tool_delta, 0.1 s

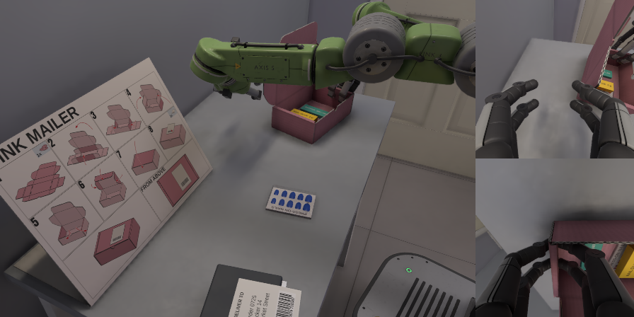R 307 566 1064, -12 97 20, -65 7 -75, 3, tips 18 -9 146, 18 10 146, -18 10 146, -18 -9 146. L 13 477 942, 25 61 75, 95 0 -31, 53, tips 19 34 146, 18 -34 146, -18 -35 147, -18 34 146. Base. Camera 612, 0 60 80, 100 0 0

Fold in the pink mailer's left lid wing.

R500500501500500500497t500524486i500467479m500467479r500533479 L502517503500500500501t500500500i500500500m500499500r500500500
